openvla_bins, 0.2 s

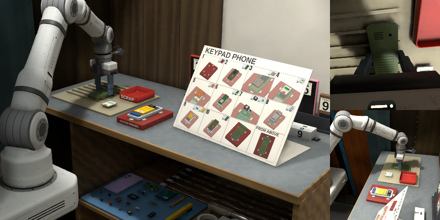R -242 -78 2002, -1 94 34, 76 23 -60, 57. Camera 665, 1 -94 -35

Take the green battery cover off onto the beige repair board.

128 130 129 128 128 128 113
